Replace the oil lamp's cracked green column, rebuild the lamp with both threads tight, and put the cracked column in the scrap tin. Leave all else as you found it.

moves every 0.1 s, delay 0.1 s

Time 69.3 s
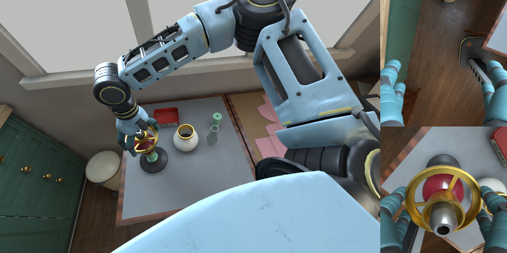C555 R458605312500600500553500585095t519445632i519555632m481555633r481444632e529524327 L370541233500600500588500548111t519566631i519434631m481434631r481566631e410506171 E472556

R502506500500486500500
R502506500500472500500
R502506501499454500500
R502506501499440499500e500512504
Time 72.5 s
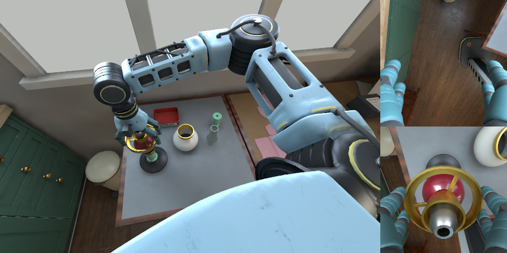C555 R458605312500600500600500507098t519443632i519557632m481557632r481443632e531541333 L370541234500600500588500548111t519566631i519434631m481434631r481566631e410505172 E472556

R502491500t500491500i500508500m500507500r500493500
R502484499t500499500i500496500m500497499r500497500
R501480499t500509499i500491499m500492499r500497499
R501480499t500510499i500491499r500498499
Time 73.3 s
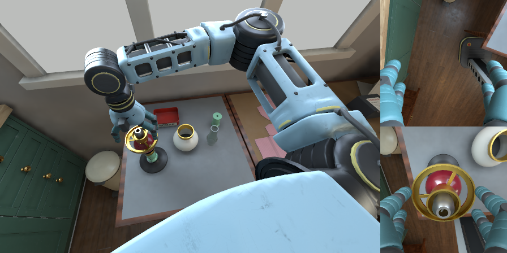C555 R458598312500600500600500509081t519451631i519548631m481549631r481435631e532538332 L370541233500600500588500548111t519566631i519434631m481434631r481566631e410506171 E472556

Rt500512500i500488500m500489500
Rt500511500i500489500m500489500
Rt500505500i500496500m500490500
Rt500504500i500495500m500496500
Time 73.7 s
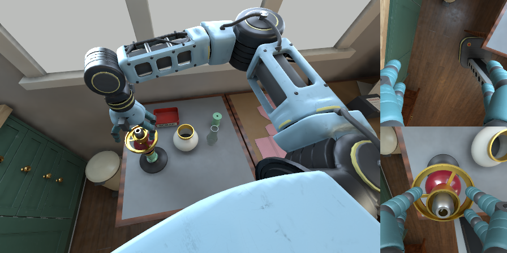C555 R458598312500600500600500509054t519465631i519536631m481537632r481435631e532538332 L370541233500600500588500548111t519566631i519434631m481434631r481566631e410506171 E472556

R501501499t500503499i500496499m500497499r500505501
Rt500510498i500485497m500488497r500516503
R501502499t500501500i500498500m500498500r500510500
R502504500t500504500i500496500m500495500r500509499
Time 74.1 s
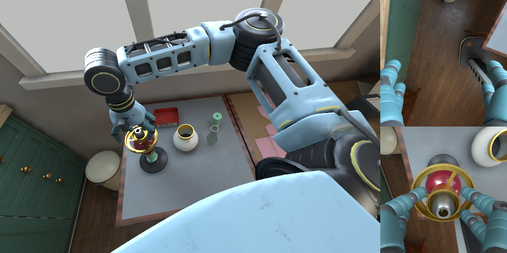C555 R458598312500600500600500509040t519472630i519528630m481529630r481443633e532538332 L370541233500600500588500548111t519566631i519434631m481434631r481566631e410506171 E472556

R502509500t500502501i500499501m500498501r500506498
R502510500t500511501i500490501m500489501r500508499
Rm500490500r500510499
Rt500505500i500495500m500495500r500511500
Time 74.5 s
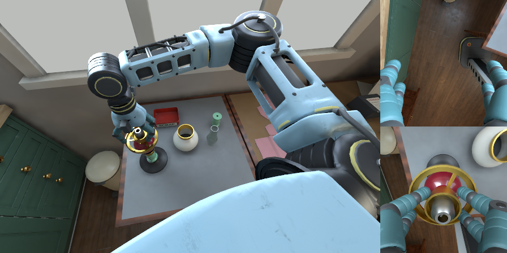C555 R458600312500600500600500509031t519477631i519524631m481524631r481452631e532539332 L370541233500600500588500548111t519566631i519434631m481434631r481566631e410506171 E472556

R501501499500499501500t500498500i500499500m500500499r500512500
Rt500498499r500512500
Rr500512500
Rr500512500
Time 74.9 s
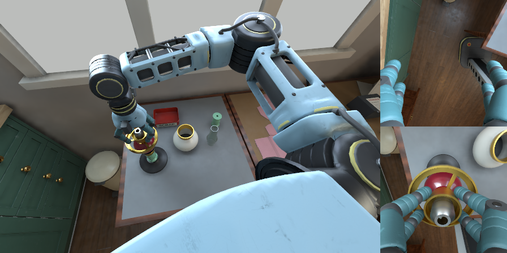C555 R458601312500600500599500510029t519476631i519522632m481523631r481465631e532540332 L370541233500600500588500548111t519566631i519434631m481434631r481566631e410506171 E472556

Rr500512500
Rr500512500
Rt500505499i500491498m500493499r500505499
Rt500509497i500485495m500487496r500509496
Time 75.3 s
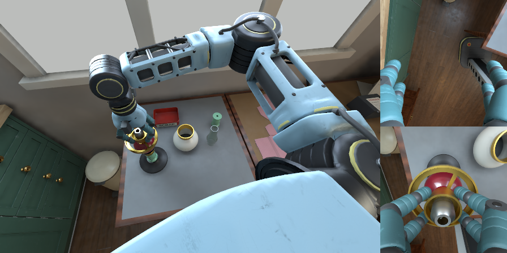C555 R458601312500600500599500510030t519476631i519522632m481523631r481476632e532540332 L370541233500600500588500548111t519566631i519434631m481434631r481566631e410506171 E472556

Rt500511497i500482494m500483495r500512495
Rm500485495r500513495
hold
hold
hold
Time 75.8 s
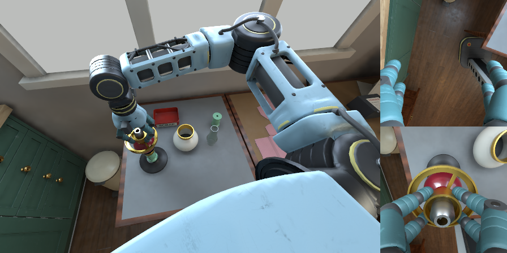C555 R458601312500600500599500510024t519479630i519519631m481520630r481476630e532540332 L370541233500600500588500548111t519566631i519434631m481434631r481566631e410506171 E472556

hold
R501498499
hold
hold
R501497499
R501495499
R501493499
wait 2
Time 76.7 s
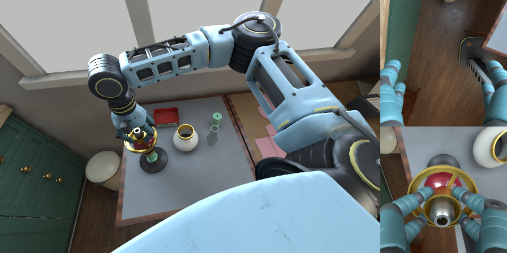C555 R458600311500600500599500510024t519479630i519519631m481520630r481476630e532539332 L370541233500600500588500548111t519566631i519434631m481434631r481566631e410506171 E472556

R501497500
Rt499510496i500482493m500484494r500515495
Rt499512496i500480492m500482493r500517495
Rt499513495i500478490m500480492r500519493
R502497499
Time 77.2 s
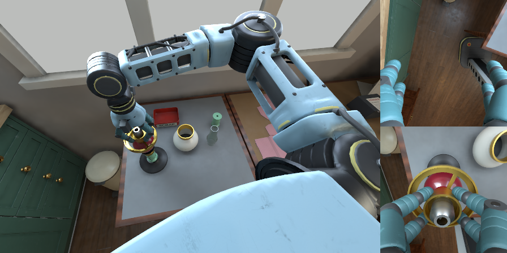C555 R458600312500600500599500510024t519479630i519519631m481520630r481476630e532539332 L370541233500600500588500548111t519566631i519434631m481434631r481566631e410506171 E472556

R502493499500502500500i500479491
R501489499500504500500e499491498
R501485499500509500500
R500482501500514500500
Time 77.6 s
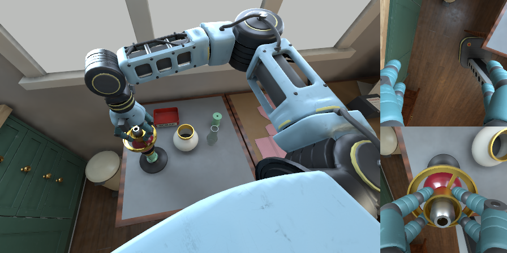C555 R458598311500600500600500507023t519479630i519518631m481520630r481477630e532538332 L370541233500600500588500548111t519566631i519434631m481434631r481566631e410505171 E472556

R496482509500517500500
R490485519500518500500
R480498533500518500500
R473513543500518500500
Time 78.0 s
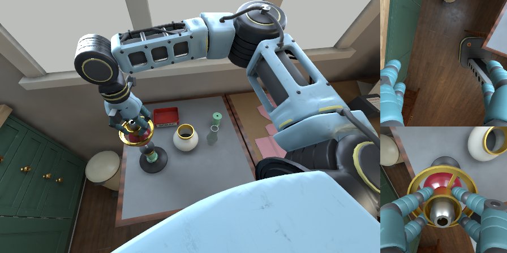C555 R456593315500600500599500489023t519479630i519518631m481520630r481477630e531535331 L370541233500600500588500548111t519566631i519434631m481434631r481566631e410506171 E472556

R471531547501518500500e474517494
R473544544501518501500e473524494
R478556537501519501500e475529493
R484563528501519501500e477534493
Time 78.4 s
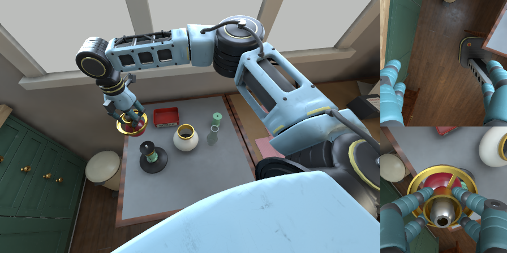C555 R447601328501600499596499471023t519479630i519518631m481520630r481477630e524540329 L370541233500600500588500548111t519566631i519434631m481434631r481566631e410506171 E472556

R490566519502518501500e481533492
R495563511502517501500
R499551505502514501500
R500535501501510501500
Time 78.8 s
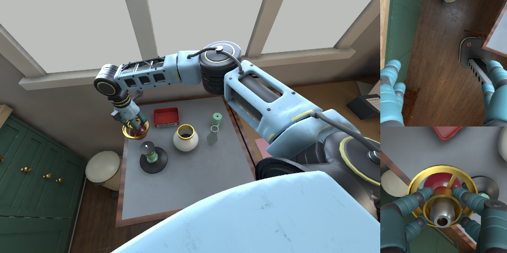C555 R442624336501600499587499450023t519479630i519518631m481520630r481477630e517551327 L370541233500600500588500548111t519566631i519434631m481434631r481566631e410506171 E472556

R501519500
hold
R502502499500501500500
hold
